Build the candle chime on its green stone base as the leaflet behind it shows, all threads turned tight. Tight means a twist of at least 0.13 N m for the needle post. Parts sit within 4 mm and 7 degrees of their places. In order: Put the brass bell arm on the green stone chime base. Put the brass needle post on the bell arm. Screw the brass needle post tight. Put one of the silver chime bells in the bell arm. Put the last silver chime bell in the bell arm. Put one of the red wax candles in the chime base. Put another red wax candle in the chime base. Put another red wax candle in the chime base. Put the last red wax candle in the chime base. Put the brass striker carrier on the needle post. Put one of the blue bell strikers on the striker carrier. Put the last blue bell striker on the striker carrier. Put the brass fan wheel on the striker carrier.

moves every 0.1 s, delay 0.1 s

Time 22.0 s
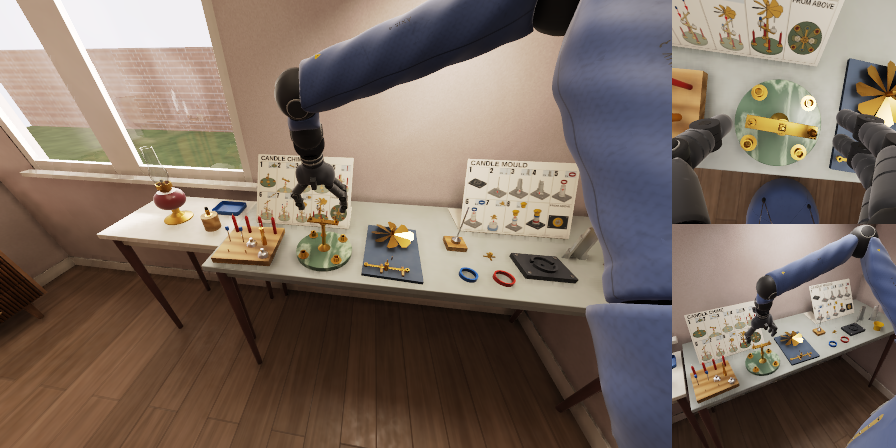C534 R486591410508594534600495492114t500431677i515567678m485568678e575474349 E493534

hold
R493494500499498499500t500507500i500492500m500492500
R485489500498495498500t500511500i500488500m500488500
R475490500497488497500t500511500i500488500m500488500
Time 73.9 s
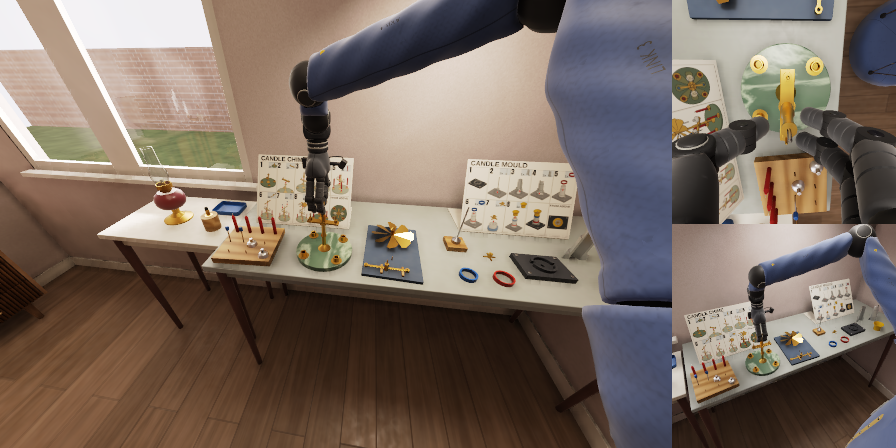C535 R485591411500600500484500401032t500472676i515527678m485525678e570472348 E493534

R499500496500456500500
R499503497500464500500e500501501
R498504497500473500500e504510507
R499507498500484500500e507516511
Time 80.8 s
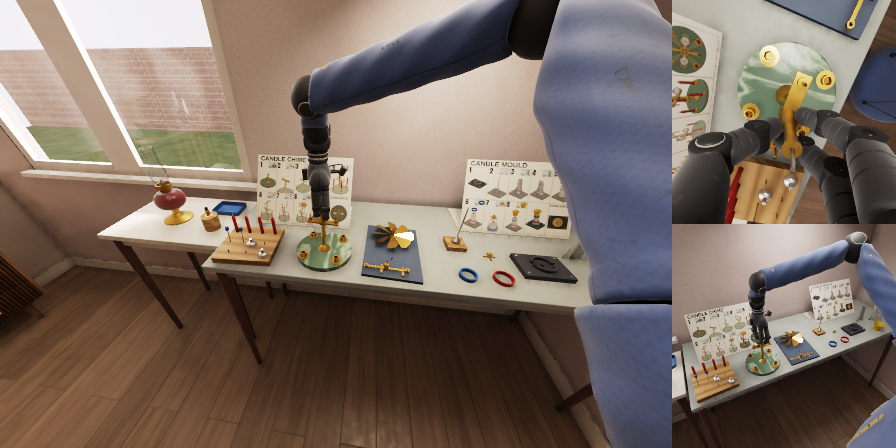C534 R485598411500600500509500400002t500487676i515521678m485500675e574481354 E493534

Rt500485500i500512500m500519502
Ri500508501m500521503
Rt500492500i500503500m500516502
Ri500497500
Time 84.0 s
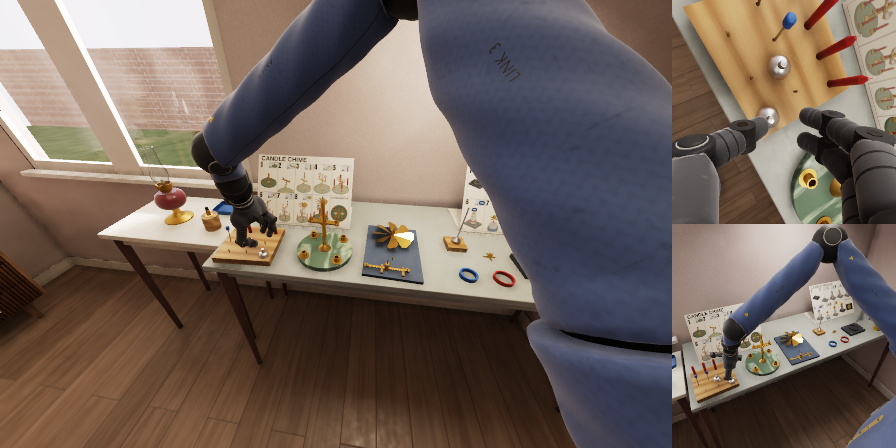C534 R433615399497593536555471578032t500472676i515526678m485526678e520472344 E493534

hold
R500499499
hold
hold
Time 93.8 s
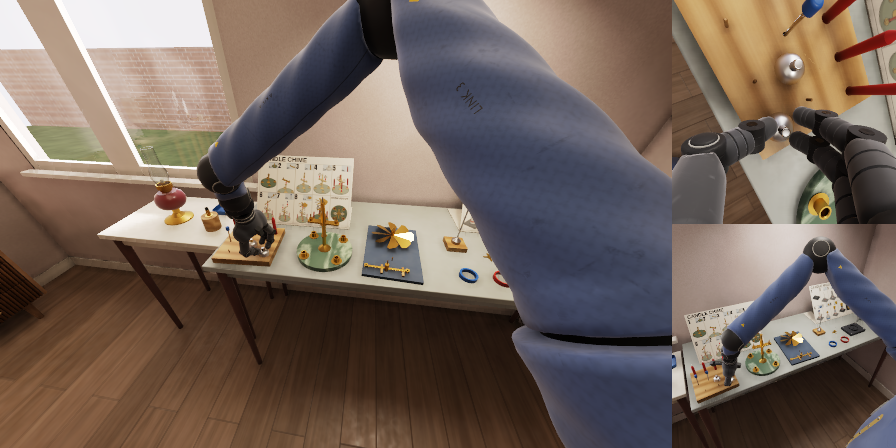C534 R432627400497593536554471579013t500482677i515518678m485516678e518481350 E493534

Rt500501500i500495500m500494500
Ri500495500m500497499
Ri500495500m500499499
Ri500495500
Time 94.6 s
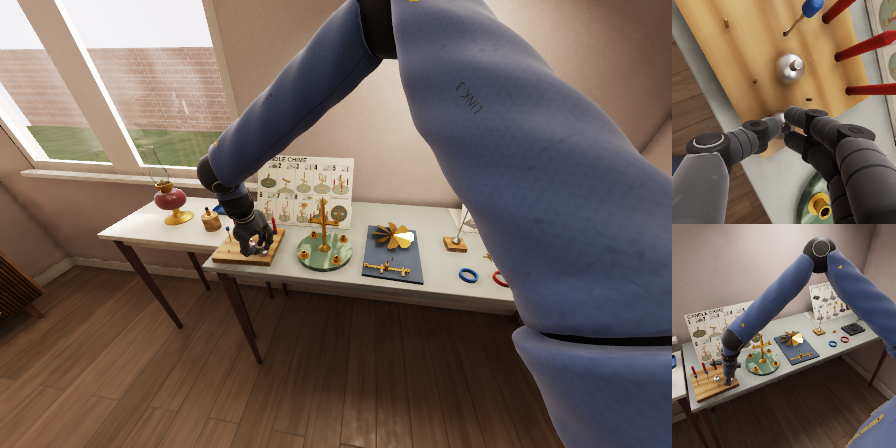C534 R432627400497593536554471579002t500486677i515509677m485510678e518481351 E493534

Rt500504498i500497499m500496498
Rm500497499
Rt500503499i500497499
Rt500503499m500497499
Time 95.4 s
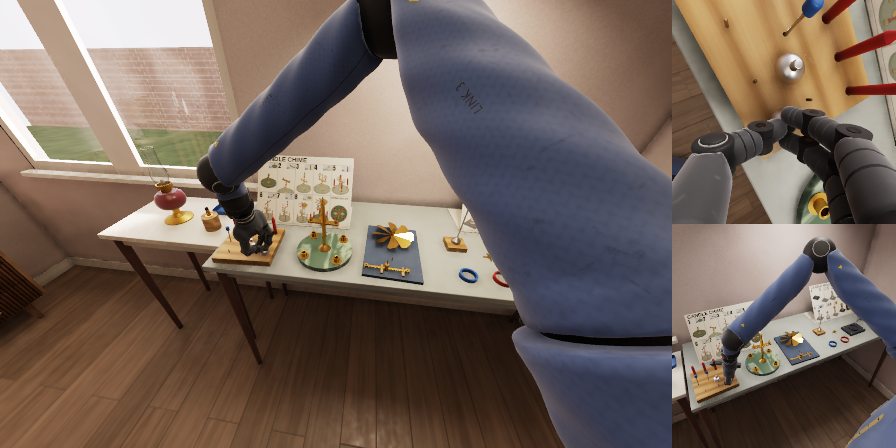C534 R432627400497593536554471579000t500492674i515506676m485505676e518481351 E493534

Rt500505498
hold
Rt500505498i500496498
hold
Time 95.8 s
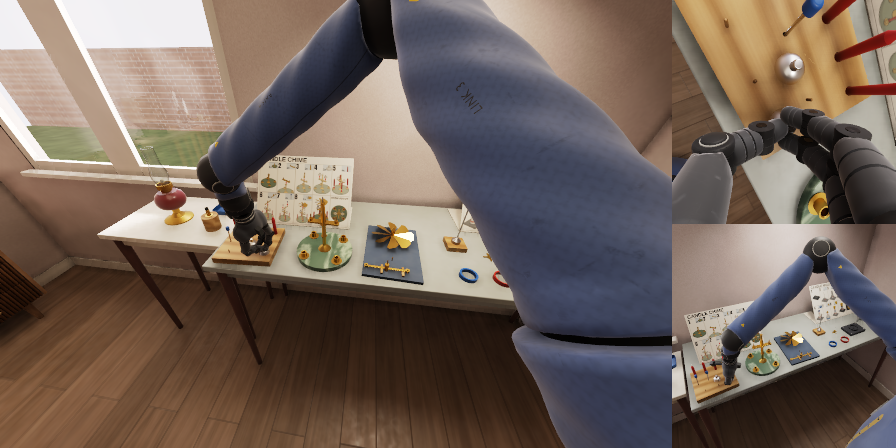C534 R432627400497593536554471579000t500493674i515505676m485504676e518481351 E493534

Rt500505498m500496499
hold
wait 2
Rt500498500i500503500m500504500
Rt500488501i500513501m500514501
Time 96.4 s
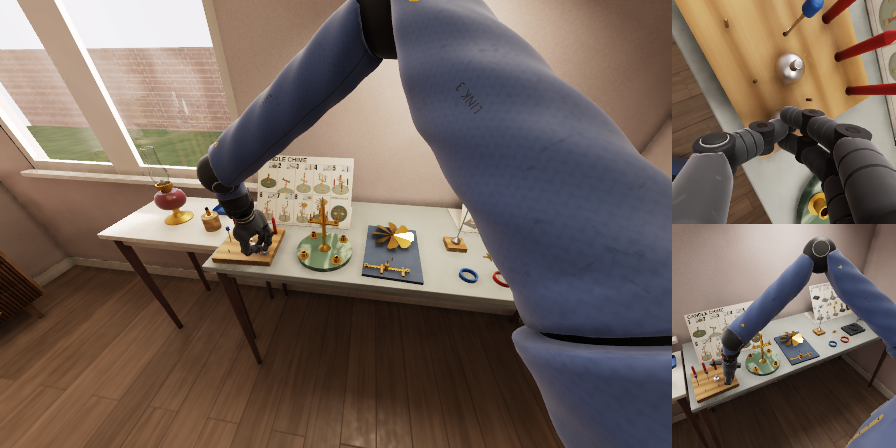C534 R432627400497593536554471579000t500493674i515505676m485503676e518481351 E493534

Rt500482502i500518502m500520502
hold
hold
hold
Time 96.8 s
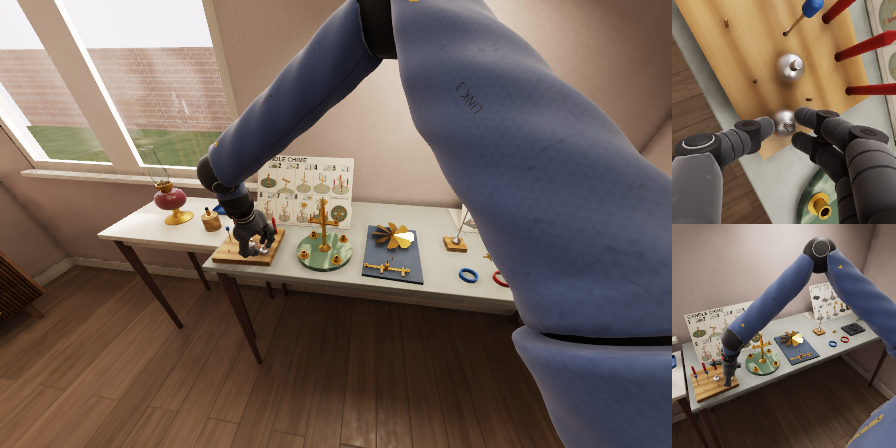C534 R432627400497593536554471579023t500477676i515522678m485521678e518481351 E493534

hold
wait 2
R499492499t500497501i500503500m500503500
R499484499
R499478499t500498500
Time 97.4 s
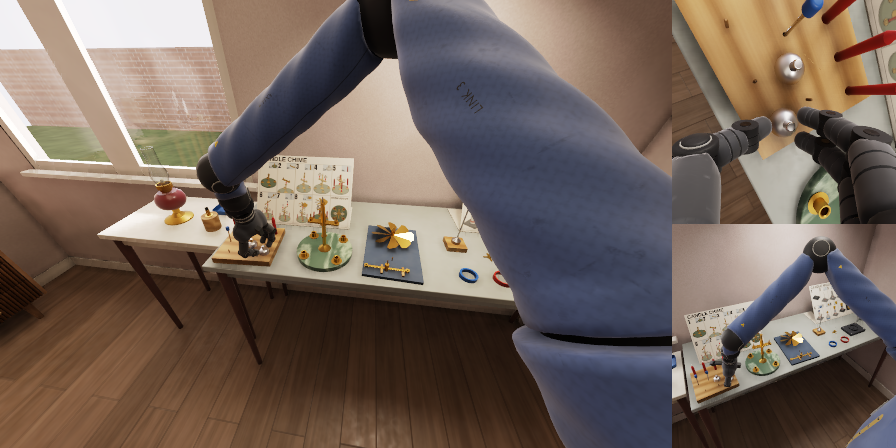C534 R432626400497593536554471579027t500475676i515524678m485524678e518481350 E493534

R499477499
R499482499
R499489499
hold
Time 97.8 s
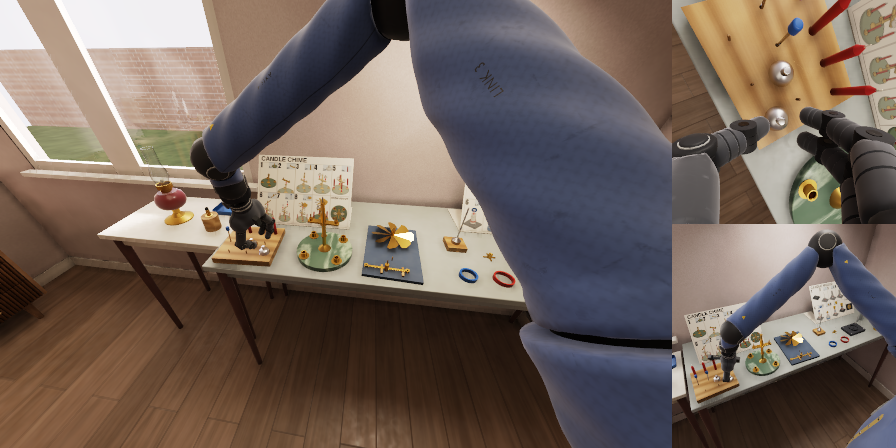C534 R432617400497593537554471579031t500473677i515526678m485526678e521476347 E493534

R499498499
hold
hold
R499504500
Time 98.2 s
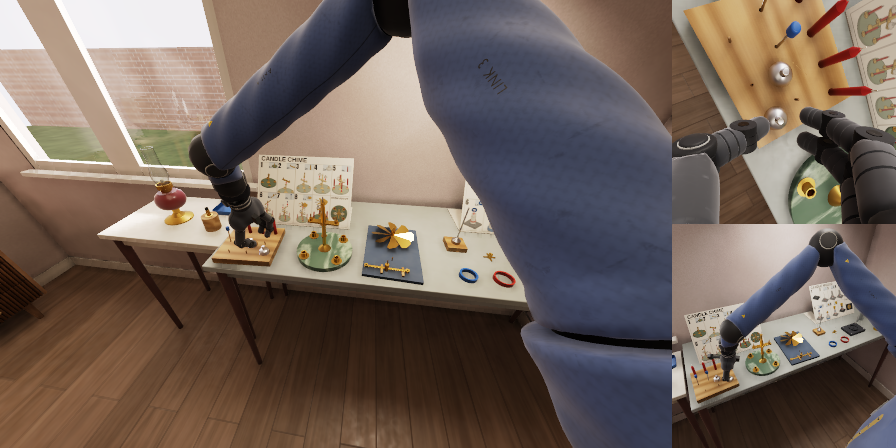C534 R432616400497593537554471579031t500473676i515526678m485526678e521475347 E493534

R499509501
R499514503
R498515504
R498513502
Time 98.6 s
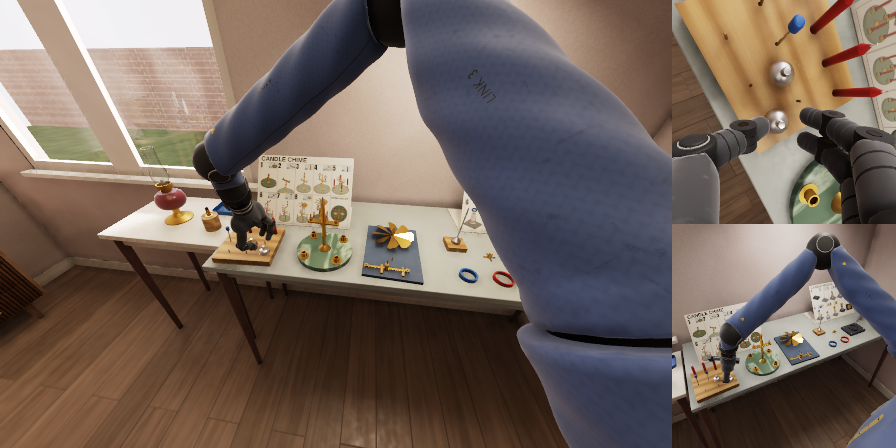C534 R431621402497593536554471579031t500473676i515526678m485526678e520478349 E493534

R499511499
R500510498
R500509499
hold
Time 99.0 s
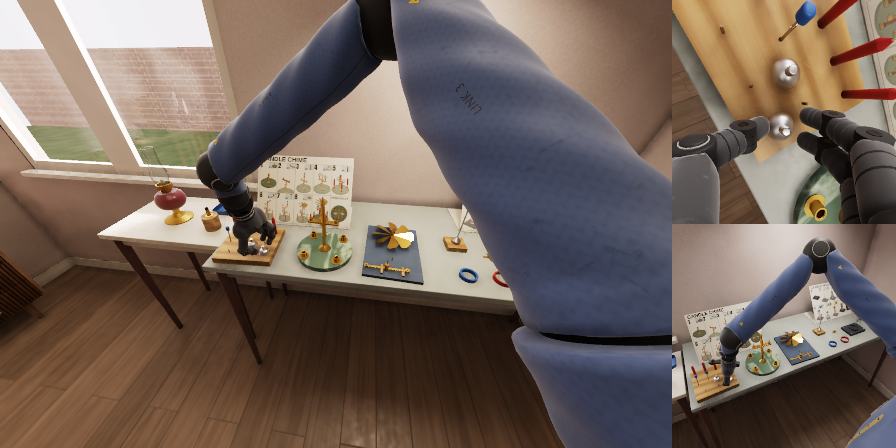C534 R431627402497593536554471579031t500473676i515526678m485526678e518482351 E493534

hold
hold
hold
Rt500505500i500494500m500494500
hold
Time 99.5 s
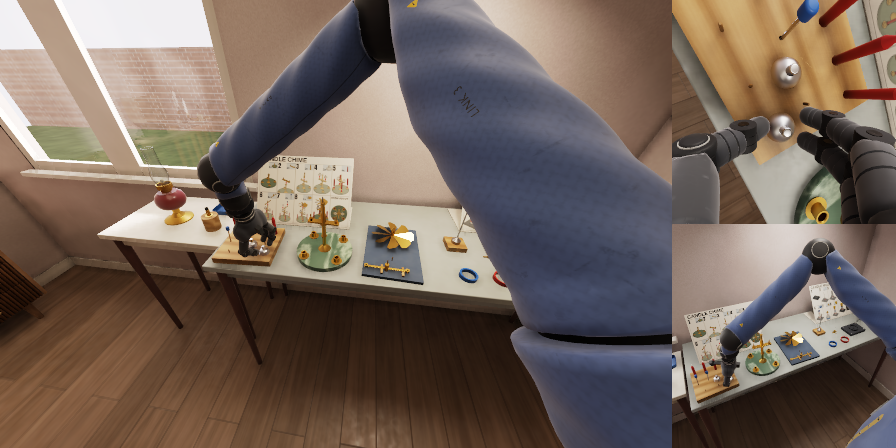C534 R431627402497593536554471579031t500473676i515526678m485526678e518482351 E493534

Ri500494500m500494500
Rt500505500i500494500m500494500
Rt500505500i500494500m500494500
Rt500505500i500494500m500494500
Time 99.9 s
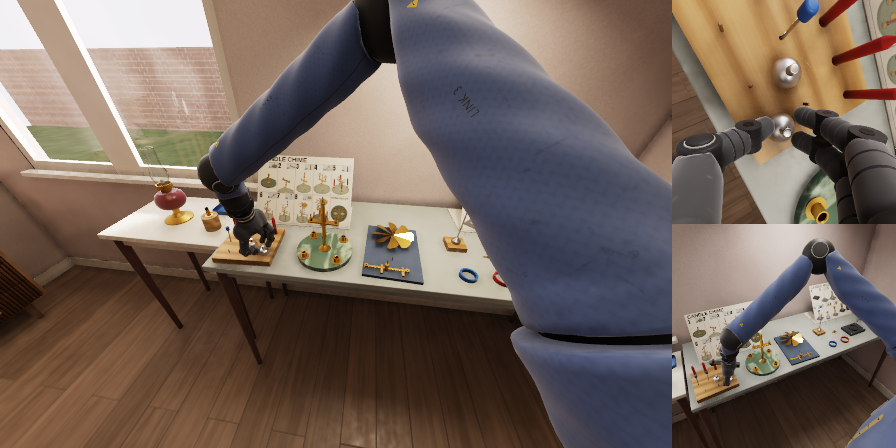C534 R431627402497593536554471579018t500479676i515519678m485519679e518482351 E493534

Rt500505500i500494499m500494499
Rt500505500i500494499m500494499
Rt500505500i500494500m500494500
Rt500499500m500495500
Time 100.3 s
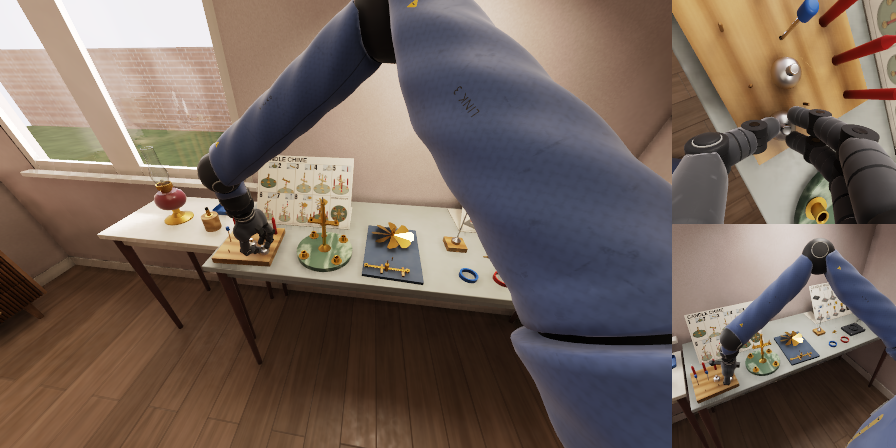C534 R431627402497593536554471579005t500485677i515512678m485513678e518482351 E493534

Ri500496500m500501500
R499500499t500504498i500499499m500497498
Rt500507498i500499498m500496498
hold
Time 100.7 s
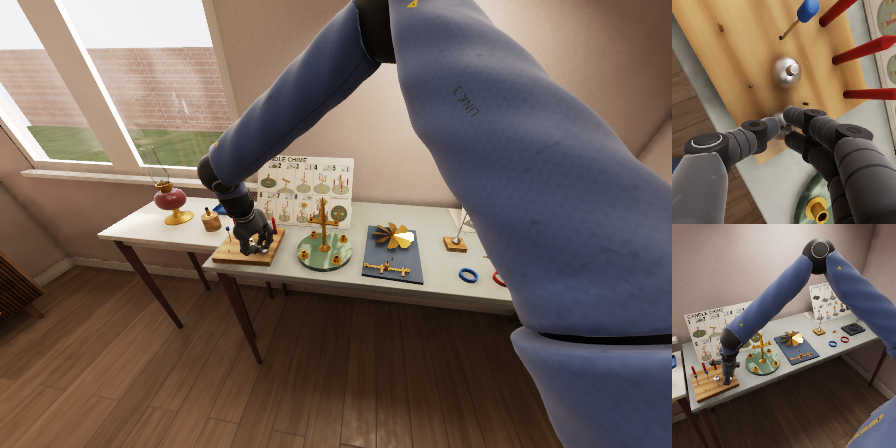C534 R431627402497593536554471579003t500485676i515508678m485512678e518482351 E493534

hold
hold
hold
hold
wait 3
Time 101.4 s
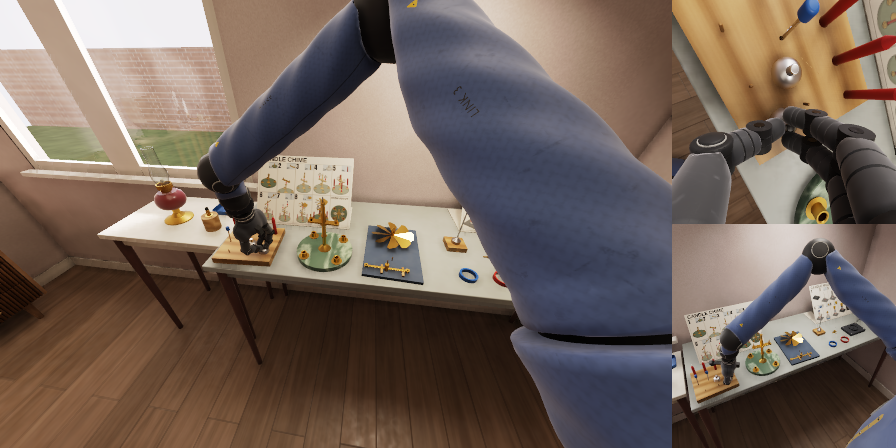C534 R431627402497593536554471579000t500490675i515508676m485508677e518482351 E493534

Rt500499500i500501501m500501500
Rt500494500i500507501m500506500
Rt500487502i500513502m500513501
Rt500486501i500514501m500514501
Ri500513501m500513501
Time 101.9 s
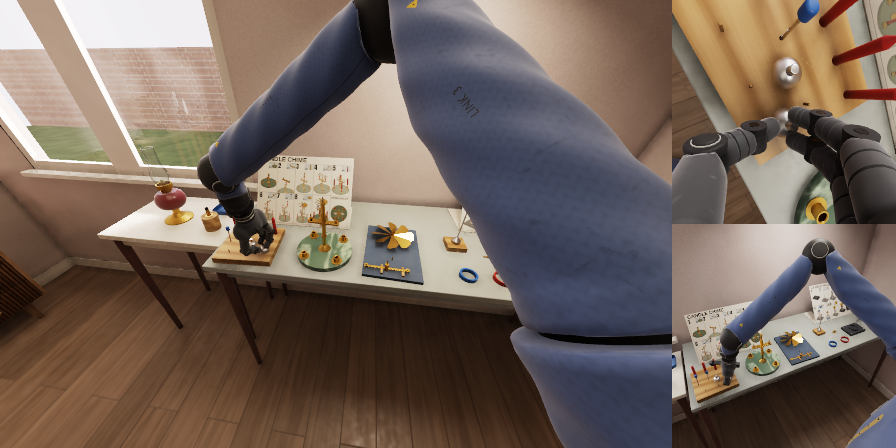C534 R431627402497593536554471579012t500482676i515516678m485516678e518483351 E493534

Ri500507500m500506500
Rt500499500i500502500m500502500
hold
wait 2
R500492499t500497500i500502500m500502500
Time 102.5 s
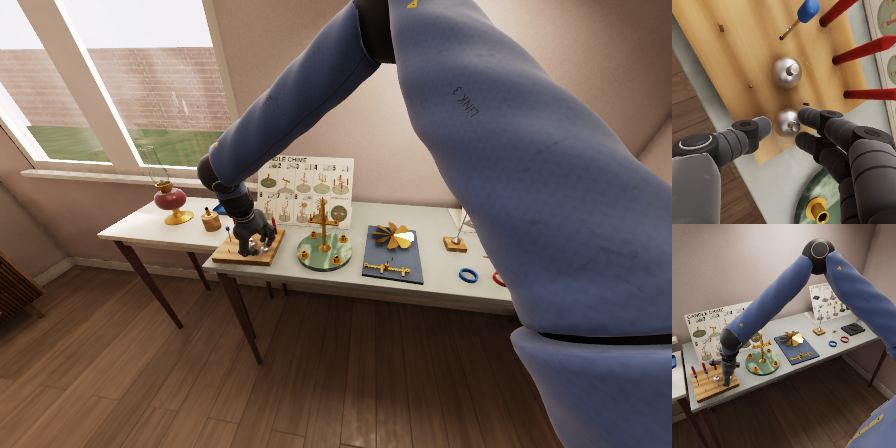C534 R431627402497593536554471579027t500475676i515524678m485524678e518483351 E493534

R500484499
R500478499e503488493
R499476499
R499481499
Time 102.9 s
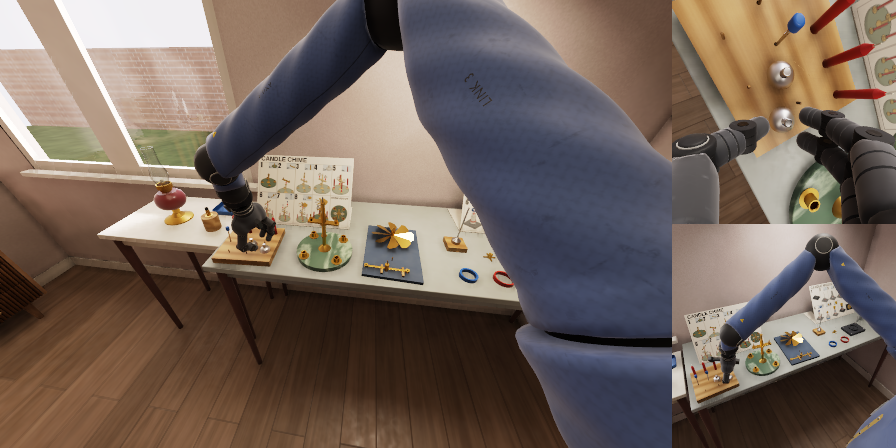C534 R431621402497593537554471579031t500472676i515526678m485526678e519479349 E493534

R499489500
R499495500
hold
hold
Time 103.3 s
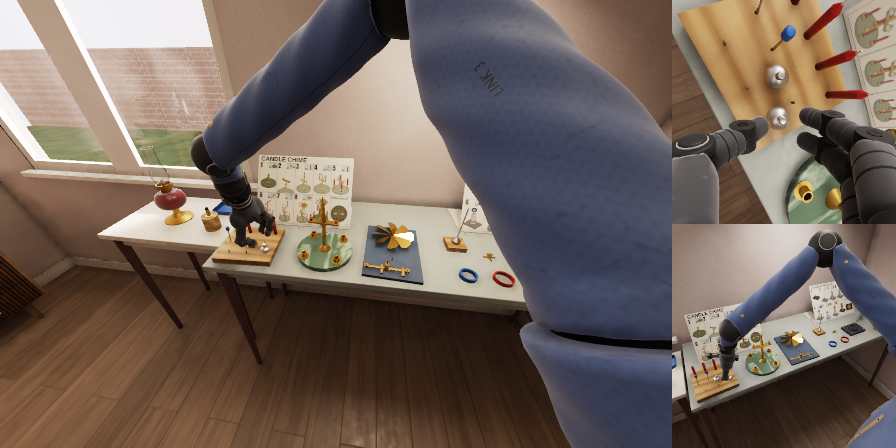C534 R431617403497593537554471579032t500472676i515526678m485526678e520476347 E493534

hold
R500504500
R500510502
R499515505
R499515506
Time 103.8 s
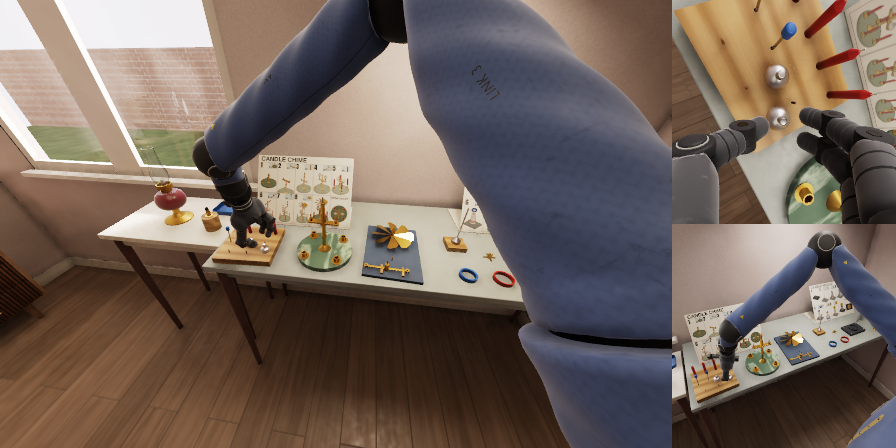C534 R431619403497593536554471579032t500472676i515526678m485526678e520477348 E493534

R499514504
R499512500
R500510498
R500508499
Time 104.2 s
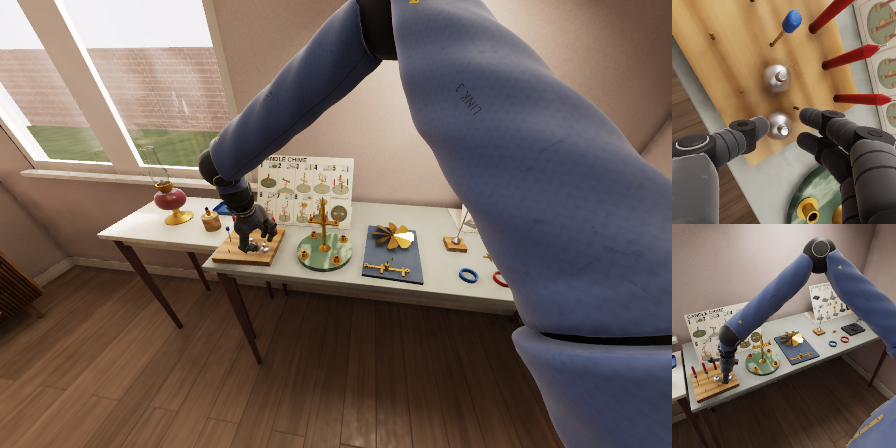C534 R431626405497593536554471579032t500472676i515526678m485526678e518482351 E493534

R500505499
hold
hold
hold
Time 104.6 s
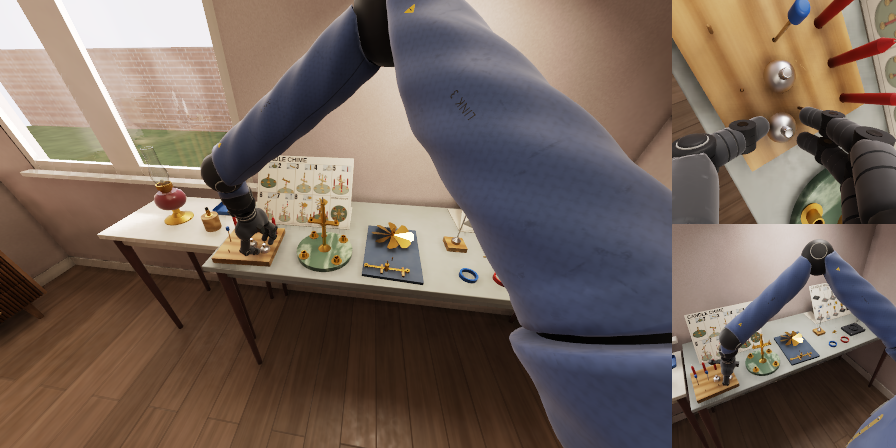C534 R431628405497593536554471579032t500472676i515526678m485526678e518484352 E493534

R499499500t500504500i500495500m500495500
R499499501
Rt500504500i500495500m500495500
Rt500504500i500495500m500495500
Rt500504500i500495500m500495500
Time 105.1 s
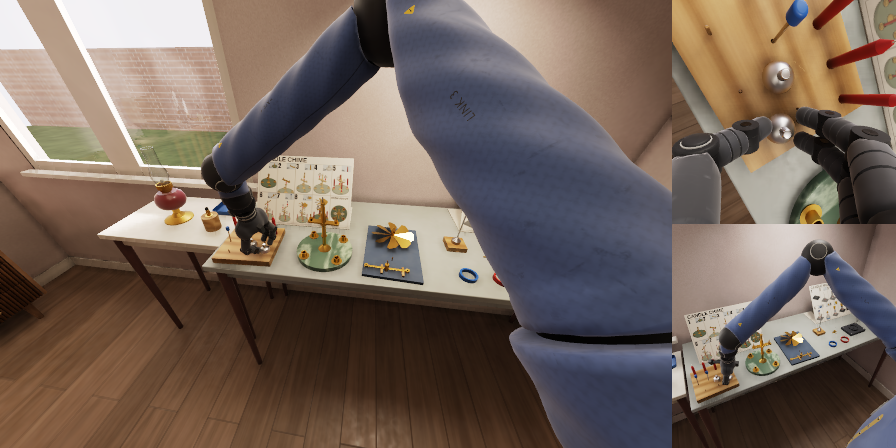C534 R431628405497593536554471579024t500476676i515522678m485522678e518484352 E493534

Rt500504500i500495500m500495500
Rt500504500i500495500m500495500
Rt500504500i500495500m500495500
Rt500501500i500495500m500499500
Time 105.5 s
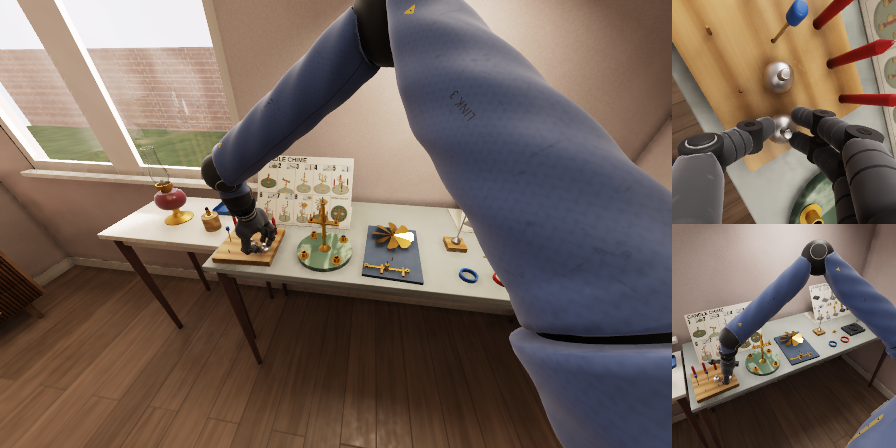C534 R431628405497593536554471579014t500480676i515516678m485516678e518484352 E493534

Rt500499500i500495500
Rt500498500i500495500
Rt500499500i500498500m500498499
Rt500504499i500498499m500496499
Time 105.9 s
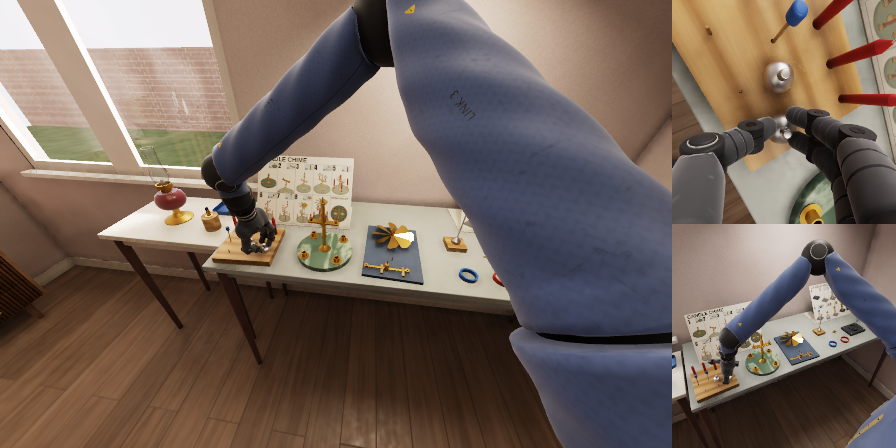C534 R431628405497593536554471579010t500481676i515510678m485516678e518484352 E493534

Rt500506498i500498498
Rm500495499
Rt500504499m500495498
hold
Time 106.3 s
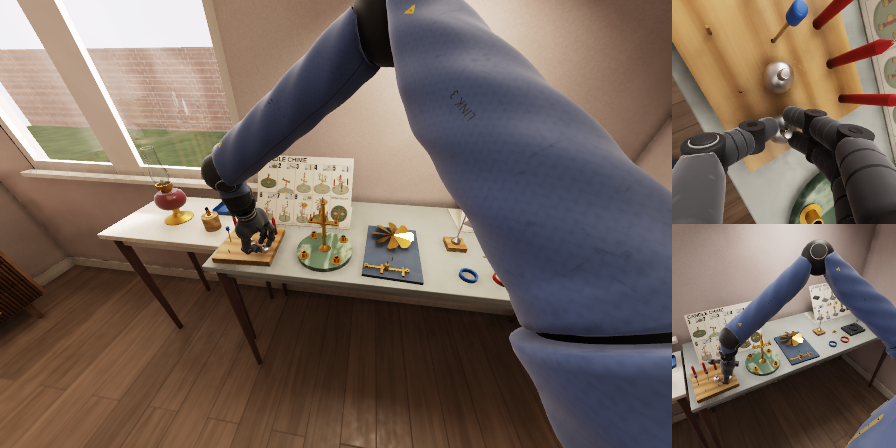C534 R431628405497593536554471579007t500483676i515508677m485516679e518484352 E493534

hold
hold
R500498499
R500497499
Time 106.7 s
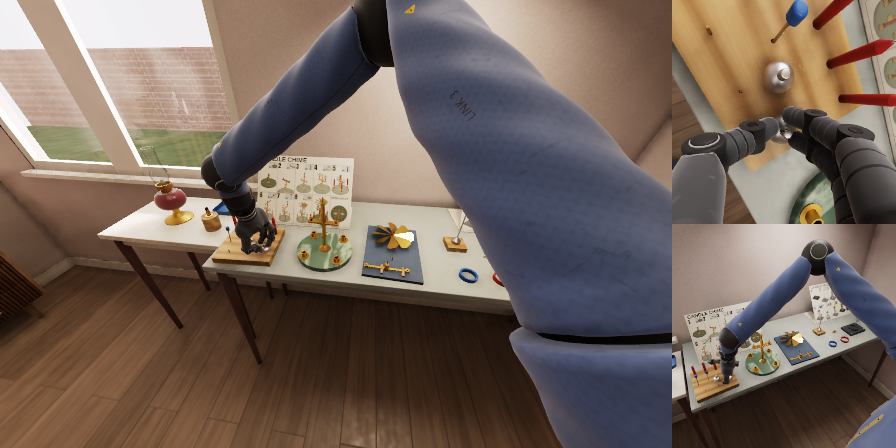C534 R431628405497593536554471579007t500483676i515507676m485516678e518484352 E493534

R499497500
Rm500495498
Rt500504499i500499500m500495499
hold
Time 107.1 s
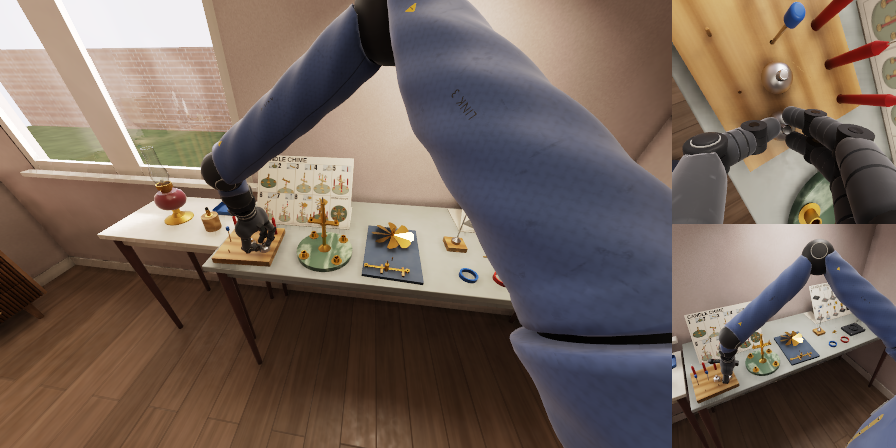C534 R431628406497593536554471579002t500485675i515507676m485512677e518483352 E493534

Rt500501500m500499500
hold
hold
hold
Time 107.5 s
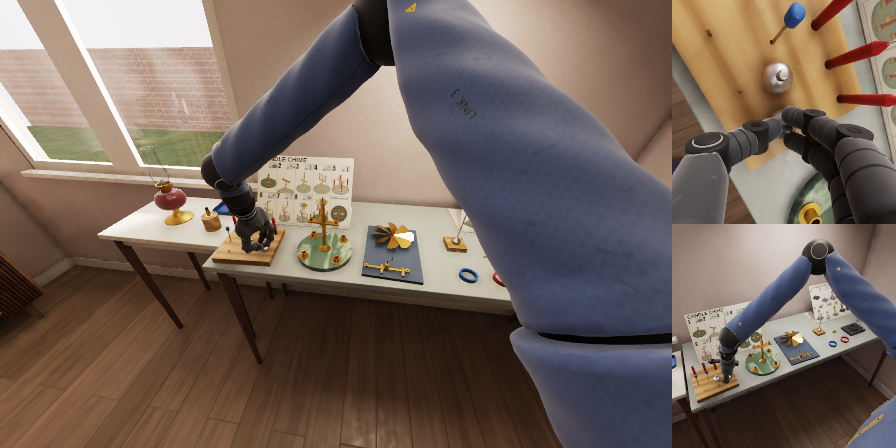C534 R431628406497593536554471579000t500487675i515506676m485511677e518483352 E493534

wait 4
Rt500499500i500502501m500501500
Rt500495501i500508502m500506501
Rt500490501i500515501m500511501
Rt500490501i500515501m500512501
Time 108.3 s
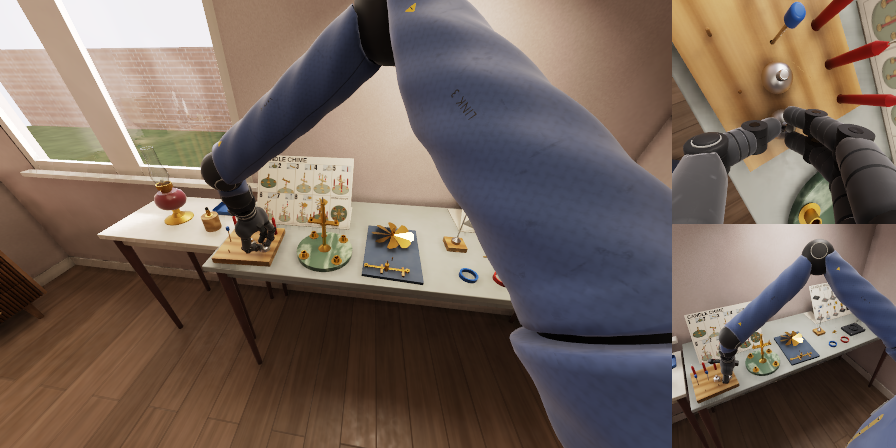C534 R431628406497593536554471579006t500484676i515510677m485513677e518483352 E493534

hold
hold
hold
hold
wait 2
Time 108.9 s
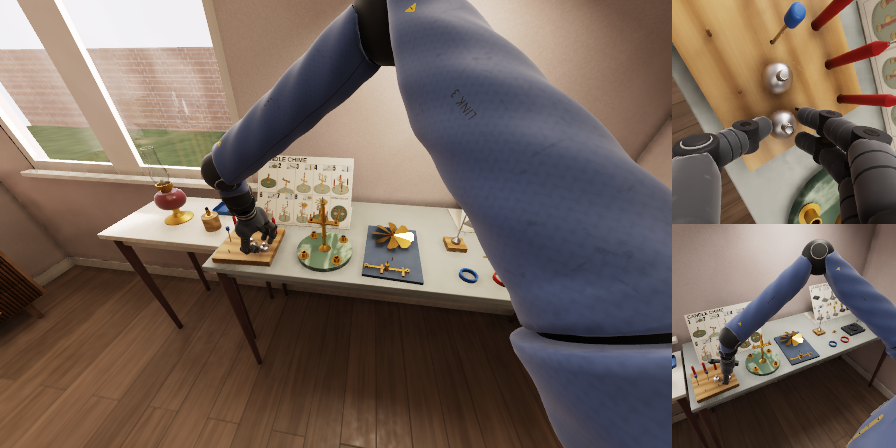C534 R431628406497593536554471579026t500476676i515523678m485524678e518483352 E493534

R499498500
R498498502
R498498503
R498498503
hold
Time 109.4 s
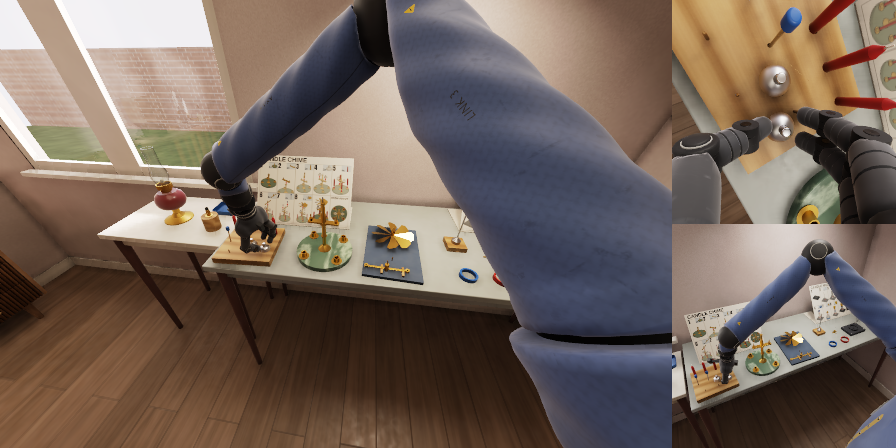C534 R431627407497593536554471579026t500475676i515523678m485524678e518484352 E493534

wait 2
Rt500504500i500495500m500495500
hold
Rt500504500i500495500m500495500
Rt500504500i500495500m500495500
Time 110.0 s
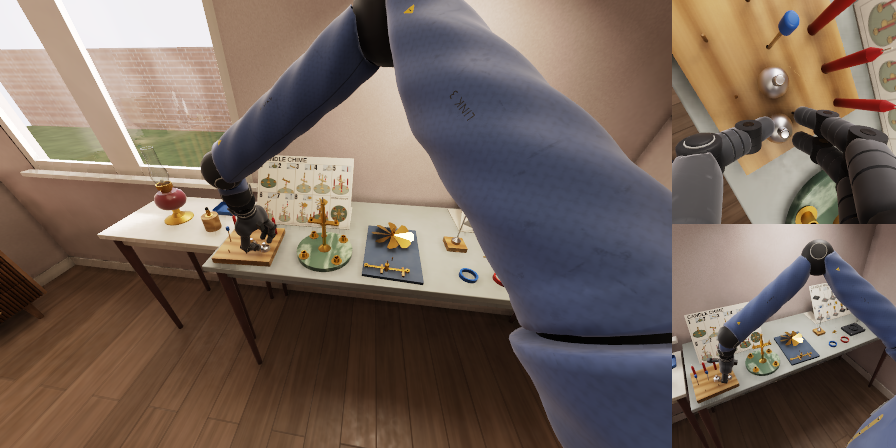C534 R431627407497593536554471579019t500479676i515519678m485520678e518484352 E493534

Rt500504500i500495500m500495500
Rt500504500i500495500m500495500
Rt500499500i500495500m500495500
Ri500495500m500495500
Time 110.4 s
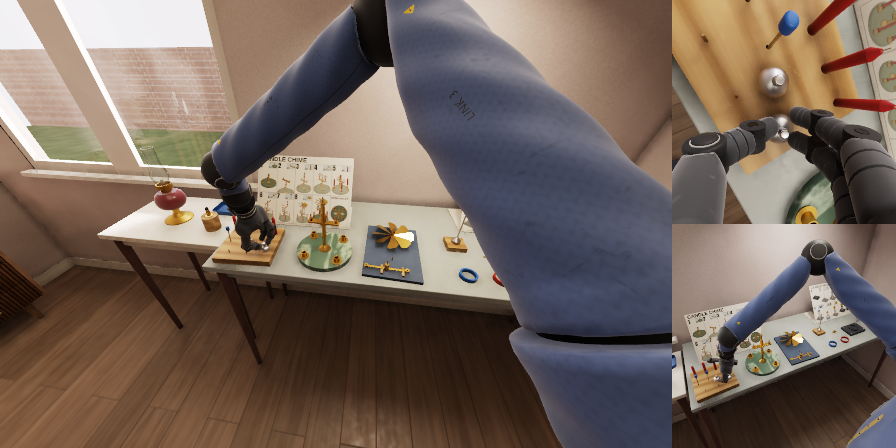C534 R431627407497593536554471579009t500483676i515514678m485515678e518484352 E493534

Ri500495500m500495500
Ri500495500m500494500
Rt500502499i500499499m500498499
Rt500507498i500497498m500496498
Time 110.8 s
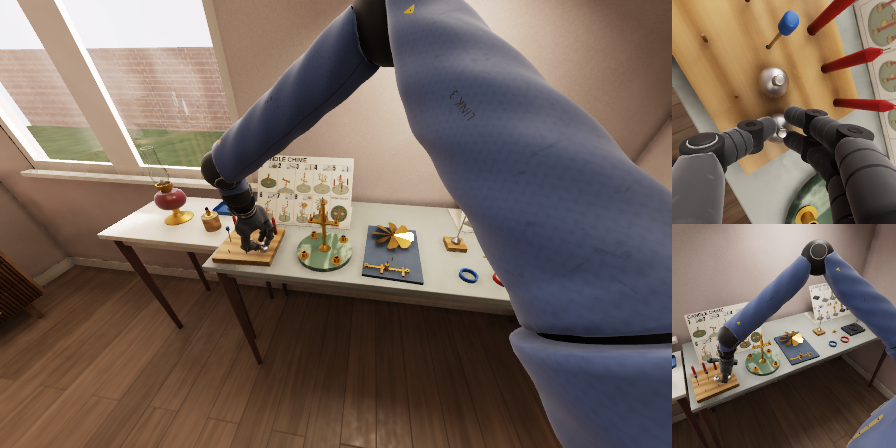C534 R431627407497593536554471579007t500480676i515509678m485510679e518484352 E493534

Rt500510496i500495497m500494496
Rt500507498i500497499m500495498
Rt500502499i500501500m500497498
Rt500501500i500502501
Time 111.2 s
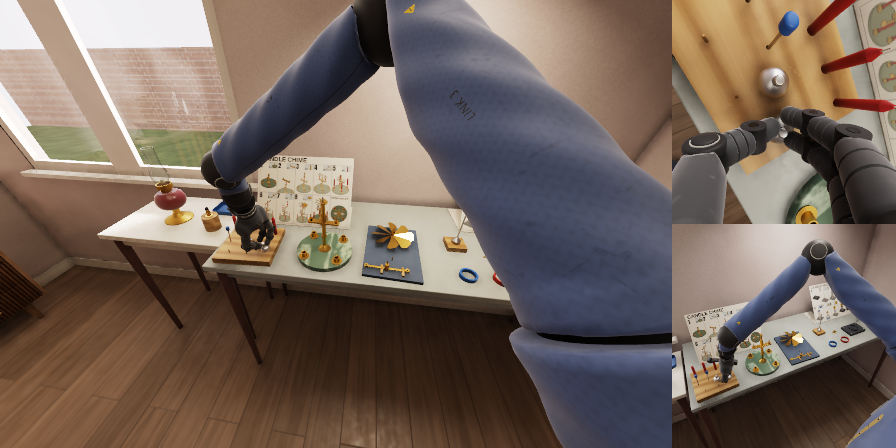C534 R431627407497593536554471579001t500485675i515505676m485511678e518484352 E493534

Rm500496498
hold
Rm500497499
Rt500503499m500496498
R499499499t500502500m500497499
R499498499
Rm500496499
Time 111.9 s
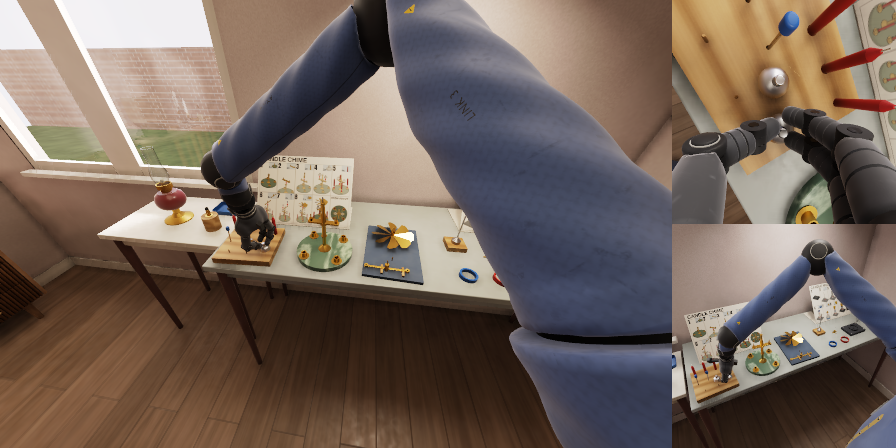C534 R431627407497593536554471579003t500484675i515507677m485511678e518484352 E493534

R500498499t500502499i500499500
Rt500503499m500495499
hold
Ri500499500m500495498
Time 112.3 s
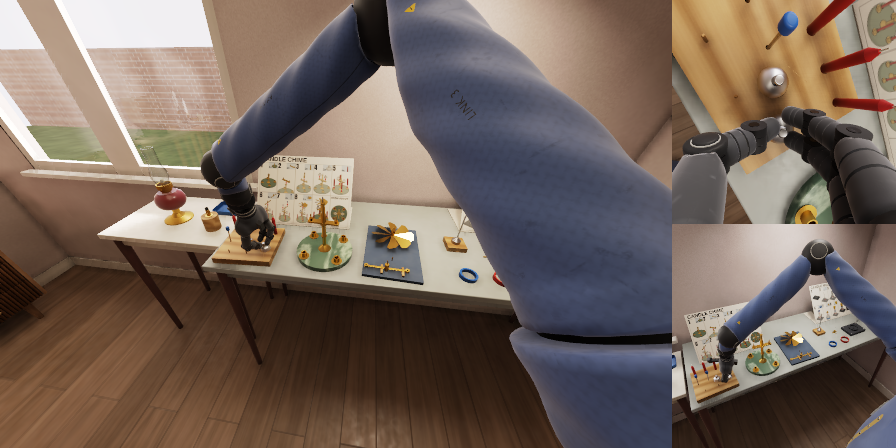C534 R431627407497593536554471579002t500484676i515506677m485511678e518483352 E493534

Rt500504499i500499500
Rm500495498
Rt500505498i500499499
Ri500498499m500494498
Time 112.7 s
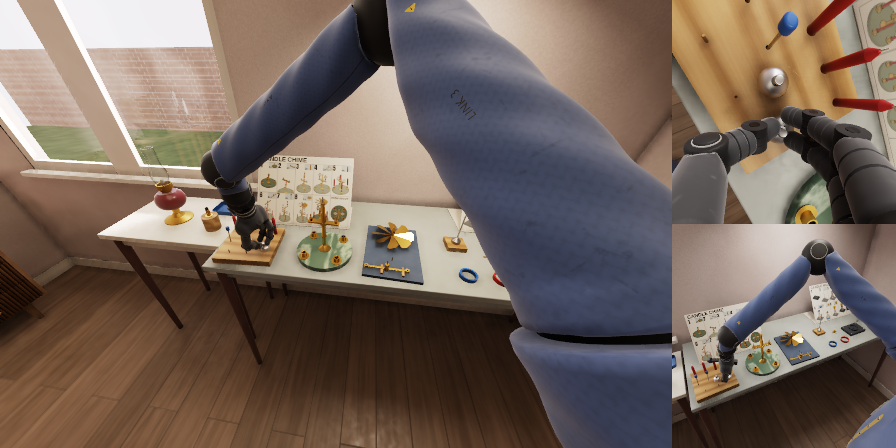C534 R431627407497593536554471579001t500485676i515505677m485511678e518483352 E493534

hold
R499498499t500505498m500493498
R499497499
R499496499m500493497
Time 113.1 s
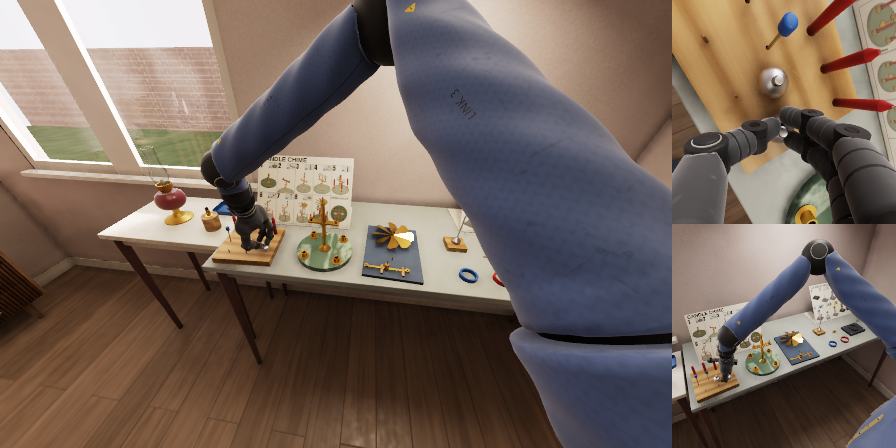C534 R431626407497593536554471579000t500485676i515504676m485511679e518483352 E493534

R500496499t500506498i500499500
R500495499m500492497
R499495499
R499496499i500499500
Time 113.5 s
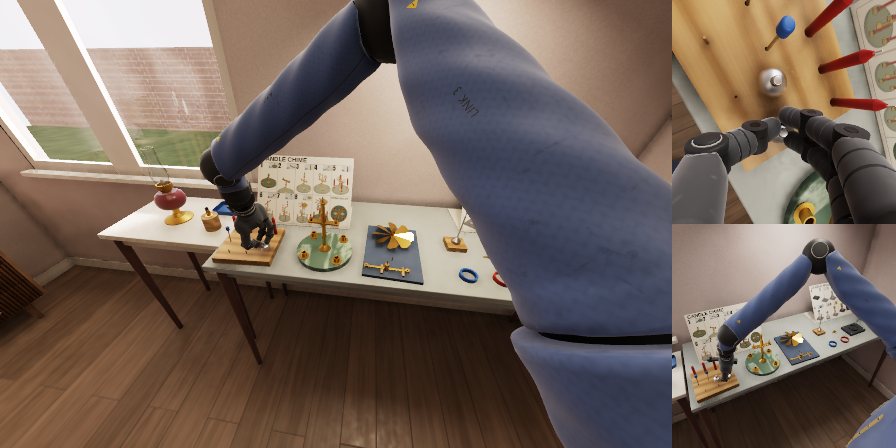C534 R431625407497593536554471579000t500486676i515503676m485511679e518482351 E493534

Rt500506498
Rt500507497m500491496
Ri500499499
Ri500498499m500490496
R499496499t500507497
R499491499t500508497
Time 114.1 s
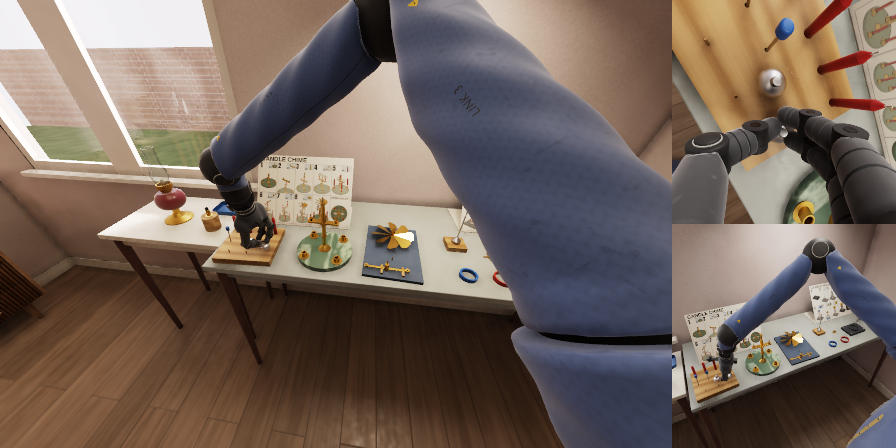C534 R431625407497593536554471579000t500486676i515502675m485511679e518482351 E493534

R501485499
R503480500
R509474501m500489496
R518469501499500501500e524482493
